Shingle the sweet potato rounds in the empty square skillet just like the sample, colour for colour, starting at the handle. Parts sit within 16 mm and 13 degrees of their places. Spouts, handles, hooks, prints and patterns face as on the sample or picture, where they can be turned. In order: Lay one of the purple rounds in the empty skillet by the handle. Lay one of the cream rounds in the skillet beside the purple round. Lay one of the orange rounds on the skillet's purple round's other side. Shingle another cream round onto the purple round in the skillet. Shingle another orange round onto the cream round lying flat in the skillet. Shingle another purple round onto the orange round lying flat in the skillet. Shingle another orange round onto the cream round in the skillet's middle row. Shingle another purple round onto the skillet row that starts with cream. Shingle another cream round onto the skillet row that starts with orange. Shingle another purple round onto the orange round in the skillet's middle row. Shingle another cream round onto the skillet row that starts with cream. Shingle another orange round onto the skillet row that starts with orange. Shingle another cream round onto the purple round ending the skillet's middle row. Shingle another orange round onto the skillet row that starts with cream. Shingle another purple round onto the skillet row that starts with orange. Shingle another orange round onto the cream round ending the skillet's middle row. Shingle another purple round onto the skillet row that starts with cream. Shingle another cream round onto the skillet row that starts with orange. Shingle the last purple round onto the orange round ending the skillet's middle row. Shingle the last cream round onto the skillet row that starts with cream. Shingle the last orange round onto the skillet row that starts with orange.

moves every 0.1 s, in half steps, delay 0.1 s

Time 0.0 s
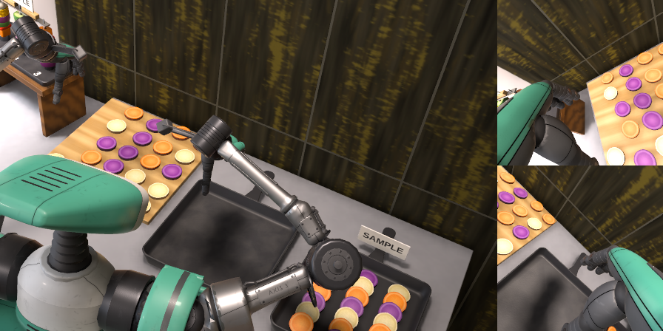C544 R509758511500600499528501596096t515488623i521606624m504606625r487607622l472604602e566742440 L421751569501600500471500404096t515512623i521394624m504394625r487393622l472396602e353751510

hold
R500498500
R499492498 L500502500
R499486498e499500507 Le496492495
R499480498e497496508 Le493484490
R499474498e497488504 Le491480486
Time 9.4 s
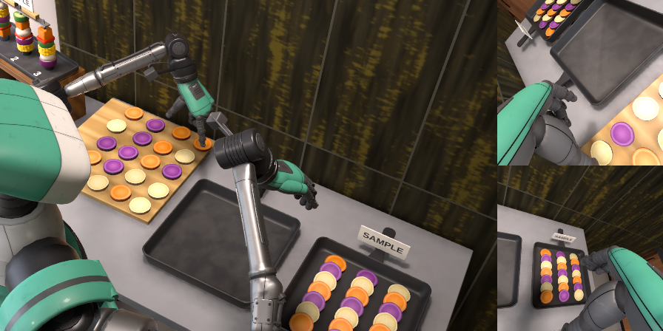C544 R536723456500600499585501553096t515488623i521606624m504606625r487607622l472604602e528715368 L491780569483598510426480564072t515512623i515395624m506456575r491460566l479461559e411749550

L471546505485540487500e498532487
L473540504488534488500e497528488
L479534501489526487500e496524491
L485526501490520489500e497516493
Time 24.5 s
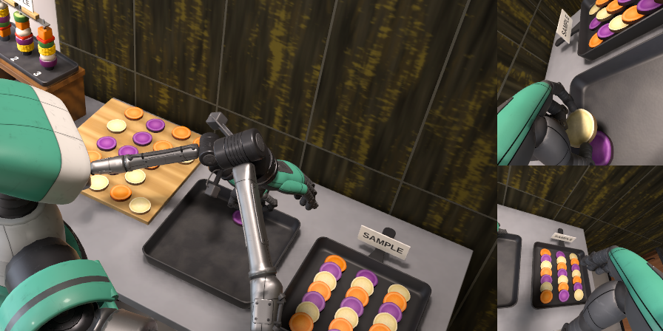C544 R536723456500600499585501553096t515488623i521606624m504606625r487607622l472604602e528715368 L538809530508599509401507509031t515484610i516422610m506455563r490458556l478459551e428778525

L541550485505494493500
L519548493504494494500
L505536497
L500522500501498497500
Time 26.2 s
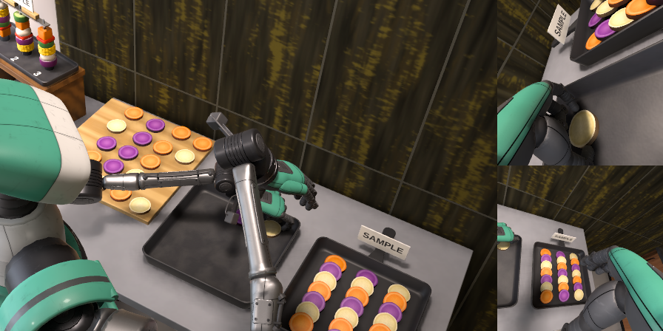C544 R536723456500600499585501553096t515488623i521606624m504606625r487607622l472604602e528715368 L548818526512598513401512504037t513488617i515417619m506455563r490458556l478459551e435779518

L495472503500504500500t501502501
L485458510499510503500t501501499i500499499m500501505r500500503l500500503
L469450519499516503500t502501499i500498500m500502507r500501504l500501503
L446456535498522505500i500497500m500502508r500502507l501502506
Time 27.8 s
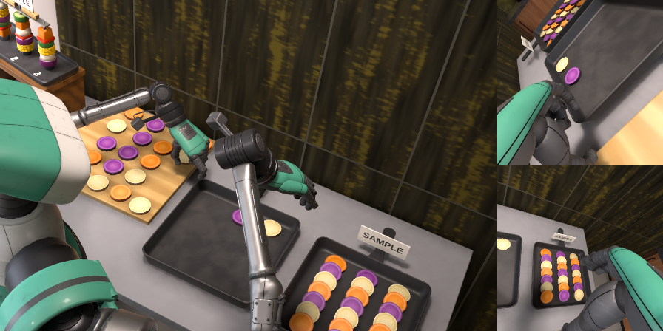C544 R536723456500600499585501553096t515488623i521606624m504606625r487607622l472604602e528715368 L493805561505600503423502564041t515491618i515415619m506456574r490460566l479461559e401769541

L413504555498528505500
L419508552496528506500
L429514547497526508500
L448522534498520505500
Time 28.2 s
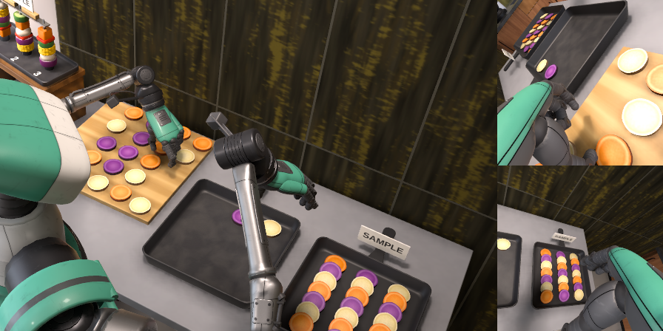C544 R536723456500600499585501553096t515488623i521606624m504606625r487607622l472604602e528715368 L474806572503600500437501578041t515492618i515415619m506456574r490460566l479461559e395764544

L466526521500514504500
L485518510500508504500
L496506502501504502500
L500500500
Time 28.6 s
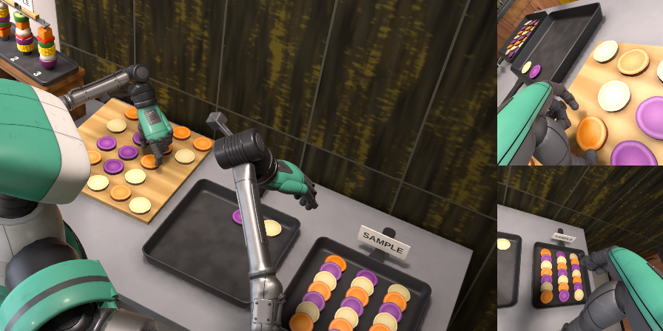C544 R536723456500600499585501553096t515488623i521606624m504606625r487607622l472604602e528715368 L468811576500600500445500583041t515492618i515415619m506456574r490460566l479461559e396763545

hold
L500502500
L500520500
L498538501t500498497i500502496
L500536500t501492489i501508489
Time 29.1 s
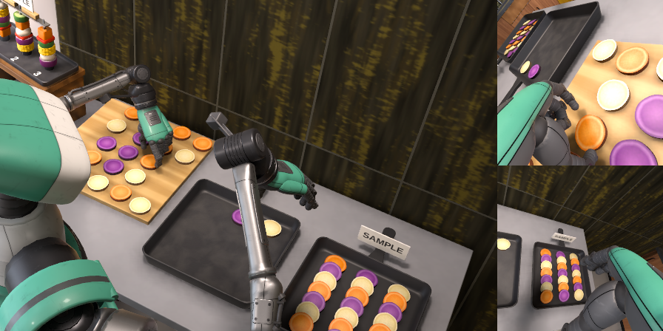C544 R536723456500600499585501553096t515488623i521606624m504606625r487607622l472604602e528715368 L468812576500600500445500584041t515492618i515415619m506456574r490460566l479461559e396763545

L500526500t501491493i500507495
L500518500t500497499i500503500m500500499r500500499l500500499
L500512500t500498501i500502501m500500497r500500497l500500497
L500512500i501504499
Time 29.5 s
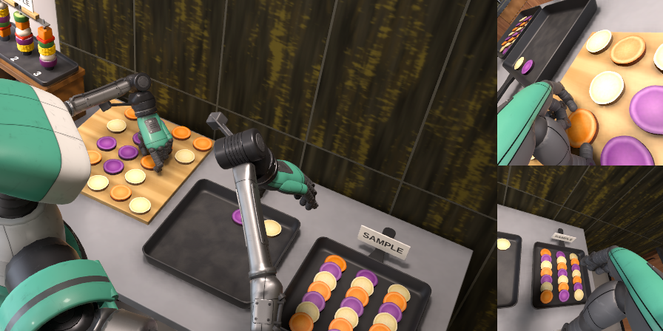C544 R536723456500600499585501553096t515488623i521606624m504606625r487607622l472604602e528715368 L468818577500600500445500583032t516485610i515420612m506456574r490460566l479461559e397765544

L498516501t500495499i501505499m500500497r500500497
Lt500494499i501505499m500500497r500500497l500500498
L498514501t500493499i501506499m500500497l500499498
Lt500493499i500506499m500500497r500500497l501499498
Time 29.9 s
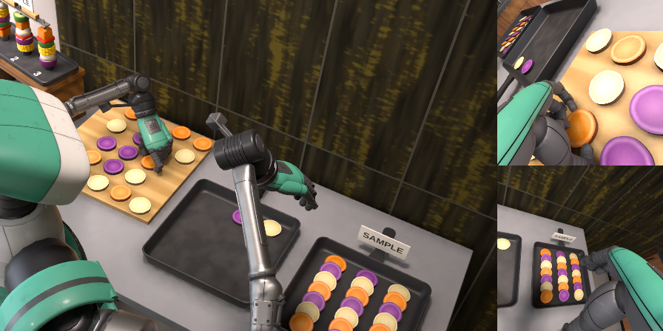C544 R536723455500600499585501553096t515488623i521606624m504606625r487607622l472604602e528715368 L468818576501600500445500583032t516486610i516421611m506456570r490460562l479461556e397765544

Li500506499m500500497r500500497l501499498
L498508501t500493499i500506498m500500497l500499498
L500494500m500500497r500499497l500500498
L501478497
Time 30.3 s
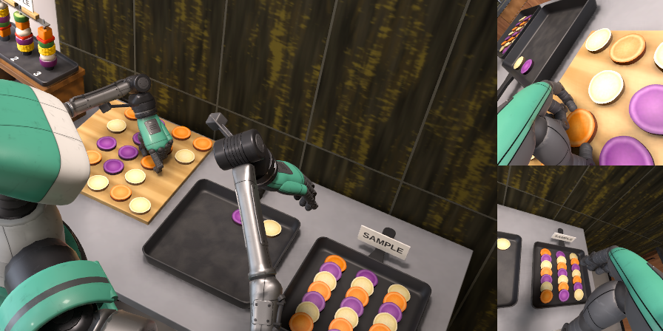C544 R536723455500600499585501553096t515488623i521606624m504606625r487607622l472604602e528715368 L468819576500600500445500583031t515485609i516422609m506456566r491460559l479459553e397765544

L508464494m500499498l500499498
L512462488r499499499
L511476490
hold
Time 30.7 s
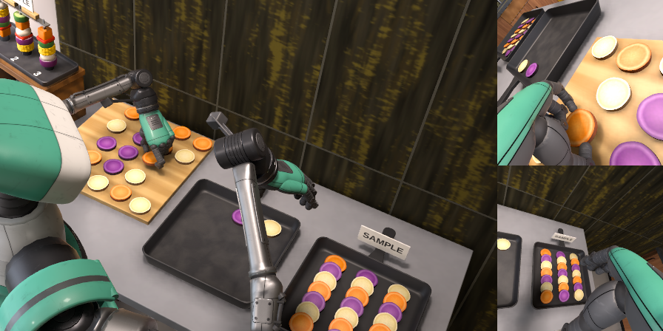C544 R536723456500600499585501553096t515488623i521606624m504606625r487607622l472604602e528715369 L470813575500600500445500583030t515484609i516423609m506455564r490459557l478458551e397764545

Lt501494499m500500499r500499499
hold
L501496497
L515488486
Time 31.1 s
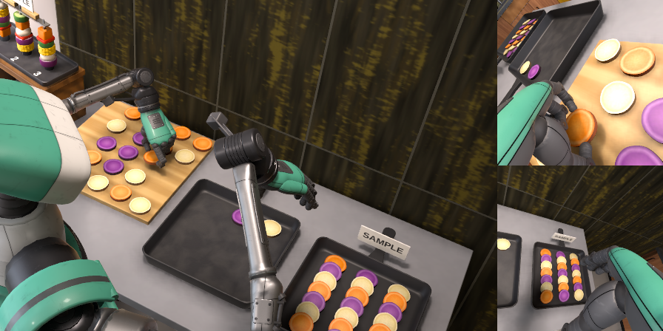C544 R536723456500600499585501553096t515488623i521606624m504606625r487607622l472604602e528715368 L470812575500600500445500584030t515484609i516423609m506455563r490458556l478458551e397764545

L534480473
L555480458500498500500
L571486448500496500500
L580492440500496500500
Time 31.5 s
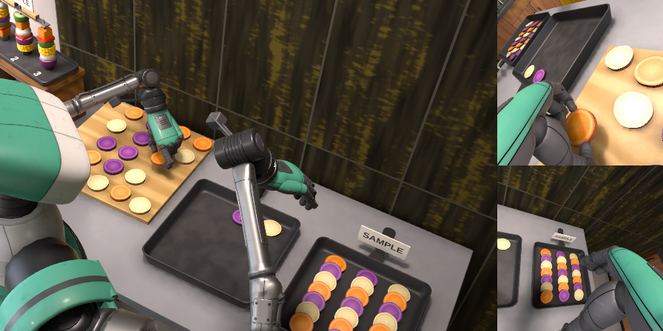C544 R536723456500600499585501553096t515488623i521606624m504606625r487607622l472604602e528715368 L477809569500600500444500583030t516484609i516423609m506455562r490457556l478458551e400765544

L582496436500496500500
L584496435
L584500435499496498500
L581510437499494498500
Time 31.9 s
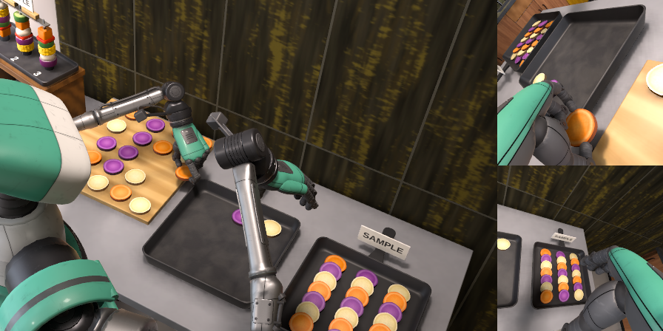C544 R536723456500600499585501553096t515488623i521606624m504606625r487607622l472604602e528715369 L495808556499600500442500582030t516484609i516423609m506455562r490457556l478458551e411768541

L574524442
L552542461502496499500
L529556477502496499500
L511552490
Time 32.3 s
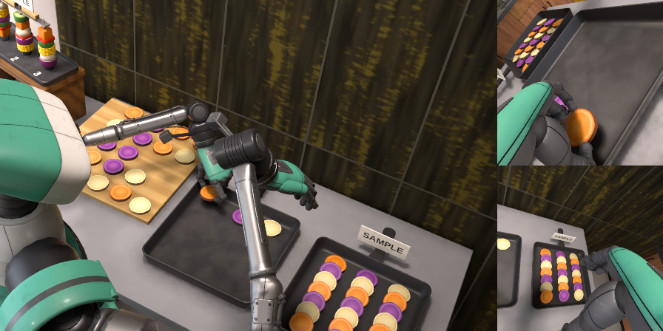C544 R536723456500600499585501553096t515488623i521606624m504606625r487607622l472604602e528715368 L510813544499600500440500580030t516484609i516423609m506455562r490457556l478458551e422770536

L501538497499498498500
L500520500
L500508500
hold
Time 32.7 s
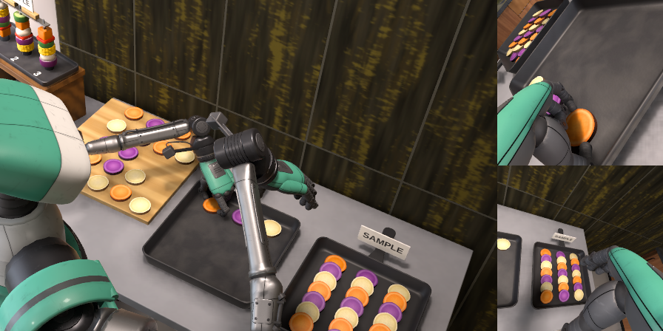C544 R536723456500600499585501553096t515488623i521606624m504606625r487607622l472604602e528715368 L512821543500600499438500579030t516484609i516423609m506455562r490457556l478458551e423772534

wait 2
L498502501t500497499i500503499
L498500501t500500501i500500501
L498498501t500501502i500499502
L500496500t500501502i500498503
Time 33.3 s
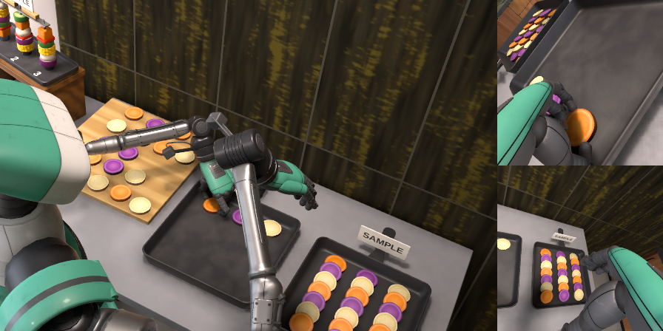C544 R536723456500600499585501553096t515488623i521606624m504606625r487607622l472604602e528715368 L512821543500600500438500579031t516484608i516422609m506455562r490457556l478458551e423772534

L500494500t499502504i499498504
L500492500t499502504i499497505
L498490501t499504507i500495508m500501504r500500503l500501503
L500486500t500504505i500493507m500501506r500501503
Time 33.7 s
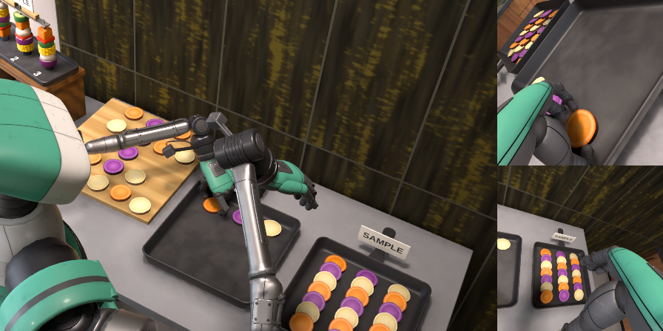C544 R536723456500600499585501553096t515488623i521606624m504606625r487607622l472604602e528715368 L512820543500600500438501579035t515487613i515420614m506455562r490457556l478458551e423772534

L500480500t500503502i500493505m500499507r500502507l501502506
L497472499501502502500t501502500i500496501m500500506r500501504l500501503
L483460497501506502500i500501498m500500505l500500503
L469452495500510500500m500501504r500500502l500500502
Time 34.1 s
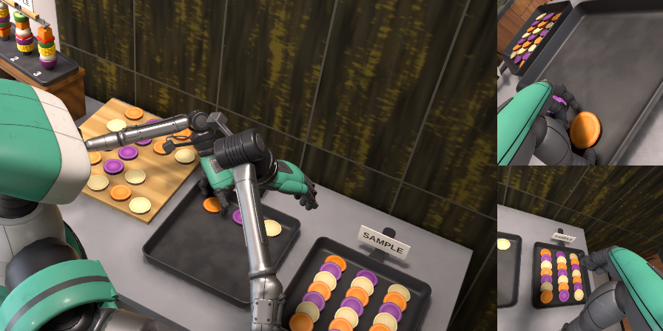C544 R536723456500600499585501553096t515488623i521606624m504606625r487607622l472604602e528715368 L512817543500600500438500579042t515491617i515412621m506456569r490459561l479460556e423771535

L443454492500514500500
L421464487500516500500r500500502
L406478485500518500500r500500502l500500501
L401490483498518501500
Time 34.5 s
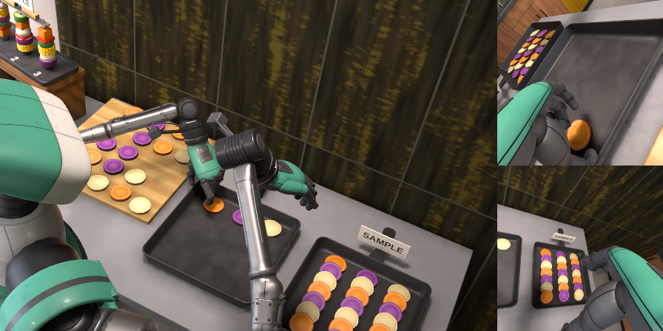C544 R536723456500600499585501553096t515488623i521606624m504606625r487607622l472604602e528715368 L501807541500600501446500584042t515492617i515414618m506457574r490459564l478460558e413771538

L401498483498518501500e412492511
L403504482499518503500r500501501l501501501
L410510483499518503500
L420516485498518501500
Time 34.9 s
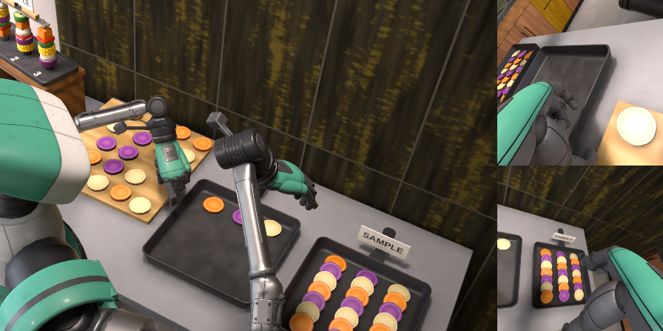C544 R536723456500600499585501553096t515488623i521606624m504606625r487607622l472604602e528715368 L480805538501600501458499591042t515492617i515414618m506457574r490460565l478460559e394770540

L440522491498514501500
L462526496498510501500
L483518497
hold
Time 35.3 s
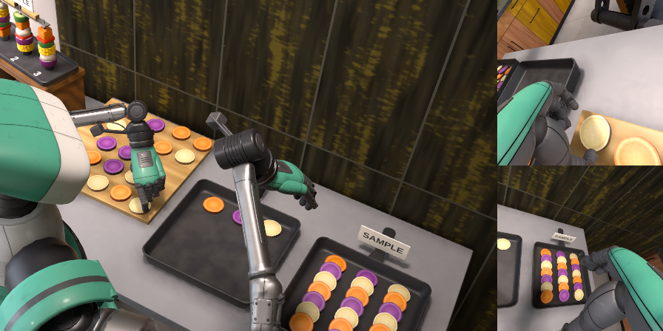C544 R536723456500600499585501553096t515488623i521606624m504606625r487607622l472604602e528715368 L466810536501600500468500595042t515492617i515414618m506457574r490460566l479461560e382768540

hold
L500500500
L500504500
L501520502
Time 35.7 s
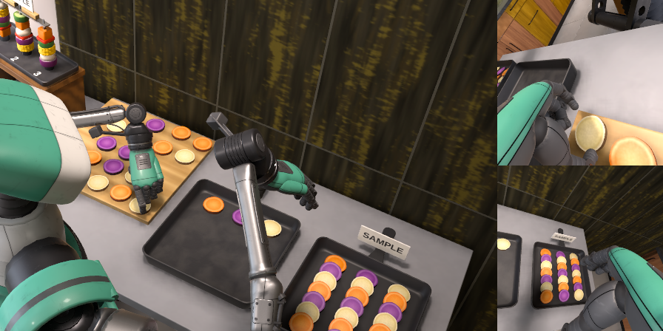C544 R536723456500600499585501553096t515488623i521606624m504606625r487607622l472604602e528715368 L466811535500600500468500595042t515492617i515414618m506457574r490460566l479461560e382768540

L501536502t500498497i500503496
L500536500t501492490i501508489
L500526500t500492494i500506496
L500516500t499496499i500503500m500500499r500499499l500500499
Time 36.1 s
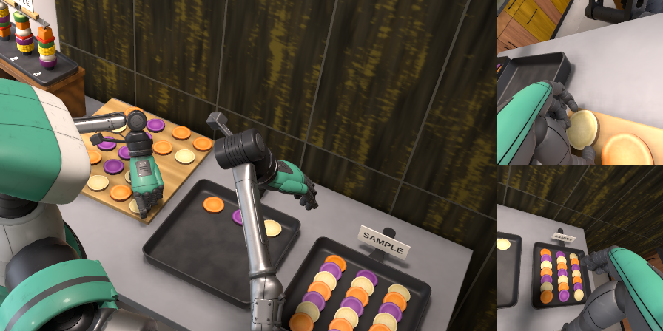C544 R536723456500600499585501553096t515488623i521606624m504606625r487607622l472604602e528715368 L466817536500600500468500595033t516486611i516420611m506457574r490460566l479461560e382769538

L498512501t499497502i500503502m500500497r500500497l500500498
L498514501t500496500i501505499l501500497
Lt501494499m500500497r500500497
L500502500i501506499m500500497r500500497l501500497
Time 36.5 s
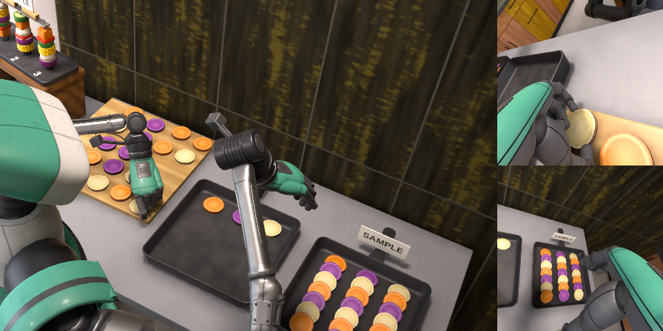C544 R536723455500600499585501553096t515488623i521606624m504606625r487607622l472604602e528715368 L466818535501600500468500595033t515486611i515421611m506457571r490460563l479461557e382770538

L500484500t501493499i501506499m500500497r500500497
L509468500m500500497r500500497l500500498
L517462498m500500497r500500497l500500498
L512476497
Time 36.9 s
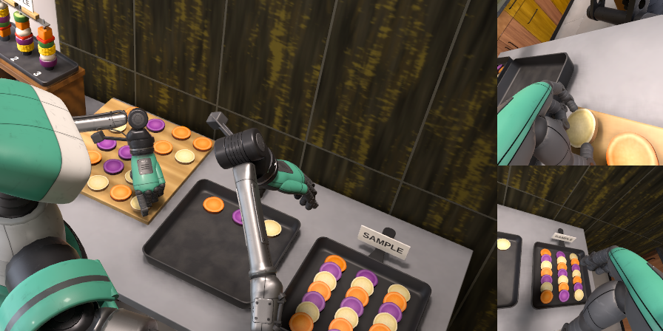C544 R536723456500600499585501553096t515488623i521606624m504606625r487607622l472604602e528715368 L467814536501600500468500595031t516485610i516422611m506456567r491460560l479461554e383769539

Li500506499m500500497r500499498l500499498
hold
hold
L523488498500498500500m500499498r499499499l500499499
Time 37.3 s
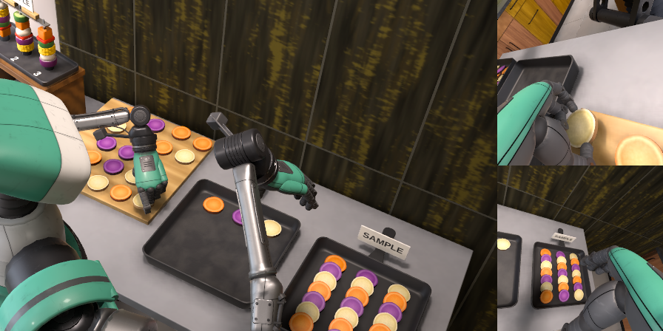C544 R536723456500600499585501553096t515488623i521606624m504606625r487607622l472604602e528715368 L468812535500600500468500595031t516485610i515422611m506456564r491459558l479460552e384769539

L548476493502494499500
L572476488503486496500
L591484485506480495500r500499499l500499499
L603490484507472492500
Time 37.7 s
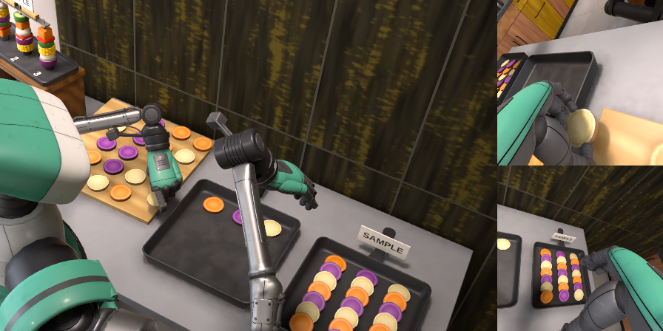C544 R536723456500600499585501553096t515488623i521606624m504606625r487607622l472604602e528715368 L480808534502600501462499592031t516485610i515422611m506455563r490459557l478459552e392771539

L609494483508468489500
L611496482510466489500
L611498482510464489500
L609506483510464489500
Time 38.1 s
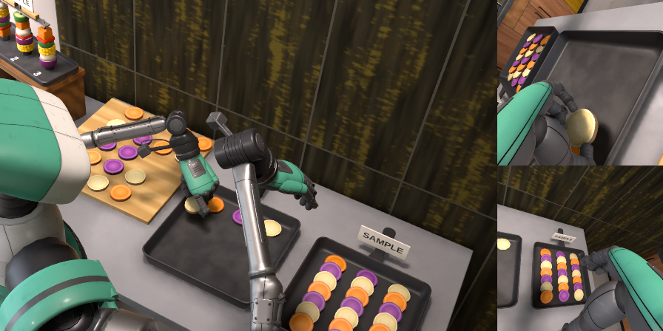C544 R536723456500600499585501553096t515488623i521606624m504606625r487607622l472604602e528715368 L504807530506599509441497581031t516485610i515422611m506455563r490458556l478458551e407774537

L603518484510466489500
L584534486510466489500
L562546490510466489500
L532548493508472489500
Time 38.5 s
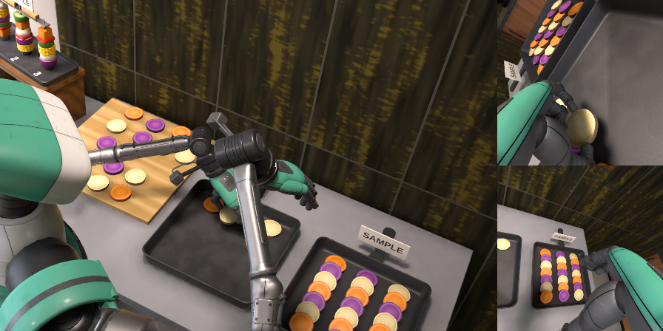C544 R536723456500600499585501553096t515488623i521606624m504606625r487607622l472604602e528715368 L524812527509598517422496563031t516485610i515422611m506455563r490458556l478458551e420777531

L512538497506480490500
L502524499504488494500
L498512501
hold
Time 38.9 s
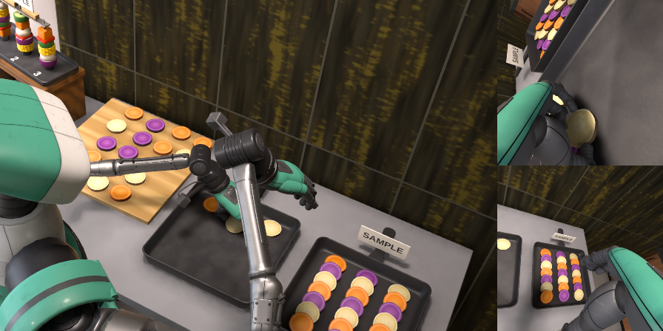C544 R536723456500600499585501553096t515488623i521606624m504606625r487607622l472604602e528715368 L527819527511597522415498552031t516485610i515422611m506455563r490458556l478458551e420780527

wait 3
L500500500t500497499i500503499
Lt500501500i500501500
L500498500t500501502i500499502
Li500498504
L499494498t499501505i500498505
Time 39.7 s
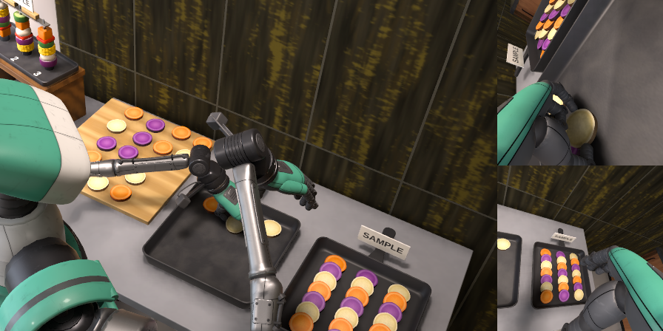C544 R536723456500600499585501553096t515488623i521606624m504606625r487607622l472604602e528715368 L527819527511597522415498552033t516486610i515421611m506455563r490458556l478458551e420780527

L499492498t499502506i500498505
L499490498t500502505i500498504
L499488498t501501502m500501502r500501502l500501501
L497480499t501503501i500498501m500501506r500501504l500501504
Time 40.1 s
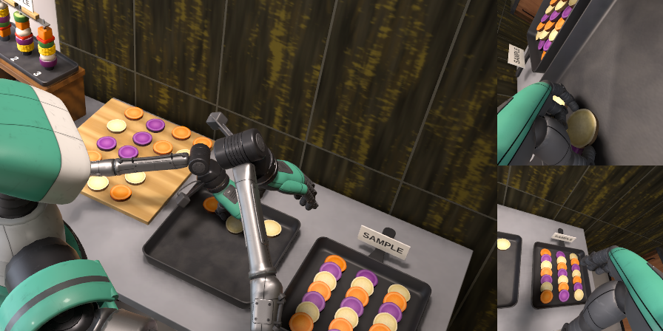C544 R536723456500600499585501553096t515488623i521606624m504606625r487607622l472604602e528715368 L527818527511597522415498552037t515488617i515418618m506455563r490458556l478458551e420780527

L495472504500496500500t500503500i500498500m500501509l500501503
L489460514498490501500t499503500m500501507r500501506l501501505
L478452528494486501500i500498500m500500505l500500503
L461456552492482502500m500499503r500500504l500500503
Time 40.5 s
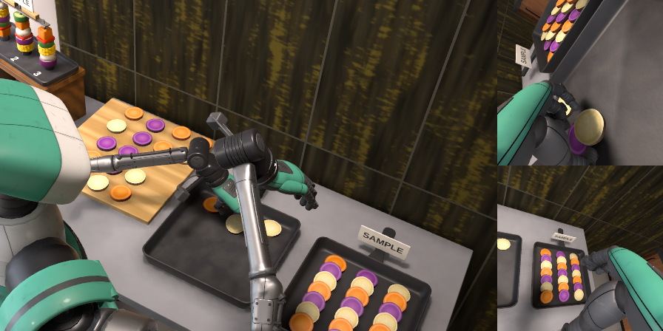C544 R536723456500600499585501553096t515488623i521606624m504606625r487607622l472604602e528715368 L526812528511597522413498549040t516491617i515416619m506457571r490459561l478460555e419779528

L446468568492480502500m500499502r500500502
L440482578492478502500r500500502l500500501
L439492580492478502500l501500501
L437498581492478502500l501501502
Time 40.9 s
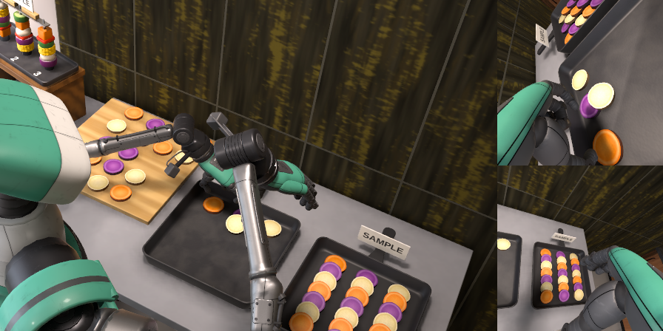C544 R536723456500600499585501553096t515488623i521606624m504606625r487607622l472604602e528715368 L515805541507598517407500536042t515492617i515415619m506456574r490460565l478460558e410777533

L437500581492478502500l500501501
L437500581492478502500l500501501
L439500580492478502500
L439500580492478502500
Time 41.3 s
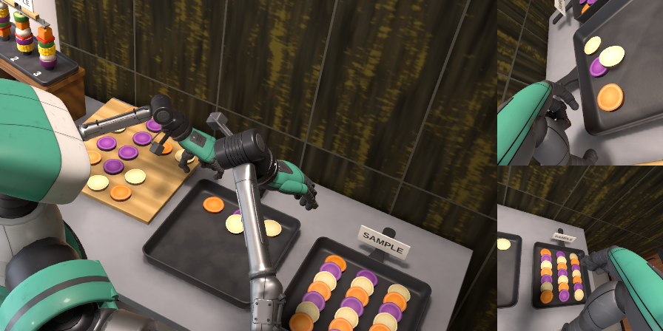C544 R536723456500600499585501553096t515488623i521606624m504606625r487607622l472604602e528715368 L501805559504599512402501520042t515492617i515415619m506456574r490460566l478461559e399774537

L437502581492478502500e467490505
L437502581494478501500
L439504580492478502500
L443506576492478502500
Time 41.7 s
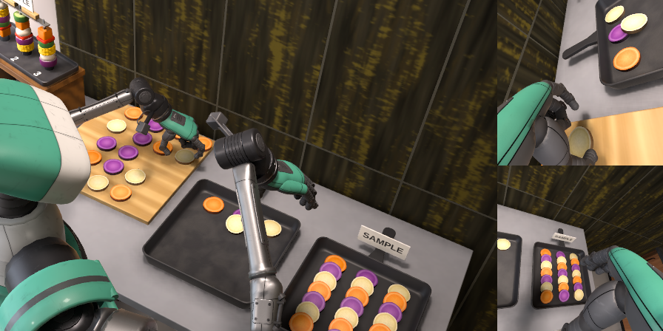C544 R536723456500600499585501553096t515488623i521606624m504606625r487607622l472604602e528715368 L488805576502600506400502504042t515492617i515415619m506456574r490460566l478461559e390772538

L451512568492478502500
L463522551494482501500
L475528532496488502500
L489520514
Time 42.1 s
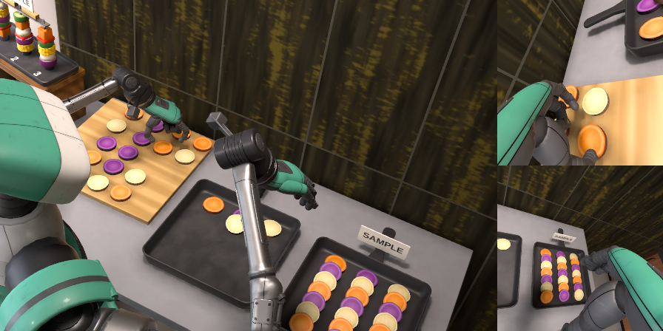C544 R536723456500600499585501553096t515488623i521606624m504606625r487607622l472604602e528715368 L477808590501600500401501488042t515492617i515415619m506456574r490460566l478461559e387770539

hold
hold
hold
hold
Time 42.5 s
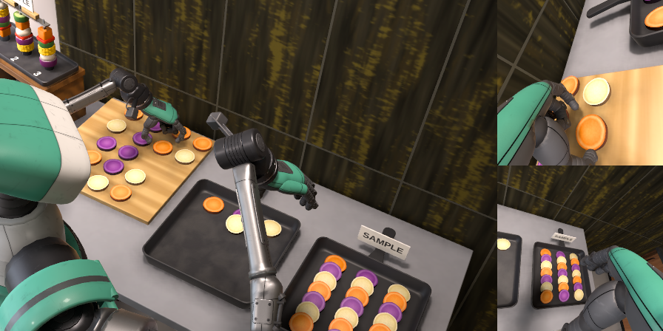C544 R536723456500600499585501553096t515488623i521606624m504606625r487607622l472604602e527715368 L475811592500600500401500486042t515492617i515415619m506456574r490460566l478461559e387770539

L500520500
L499540498t500498497i500502496
L501540497t501492490i501508489
L500526500t501491494i500506496
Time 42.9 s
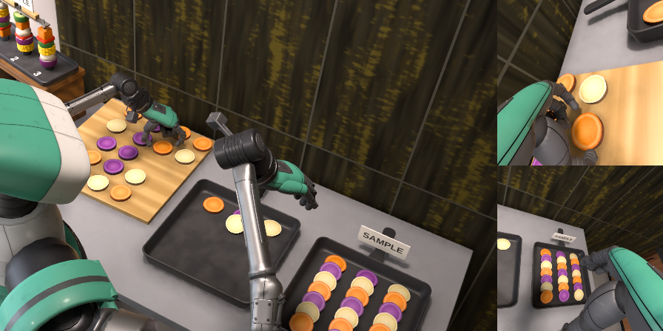C544 R536723456500600499585501553096t515488623i521606624m504606625r487607622l472604602e527715368 L475815592500600500401500486041t515491617i515415618m506456574r490460566l478461559e388772538

L500516500t500496499m500500499r500500499l501500499
L500512500t499496502i500505502m500500497r500500497l501500497
L500514500t500494501i501506500
L500512500t500493499i501506499m500500497r500500497l501500497
